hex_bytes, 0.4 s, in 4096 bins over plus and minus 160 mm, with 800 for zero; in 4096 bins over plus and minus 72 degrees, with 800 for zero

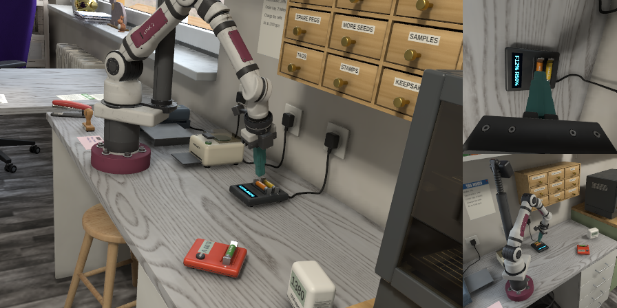R 124 437 1131, 17 94 31, 82 -31 48, 0. Camera 517, 4 33 94, 99 -11 0

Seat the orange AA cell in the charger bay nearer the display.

82B7456037746C27E14CA
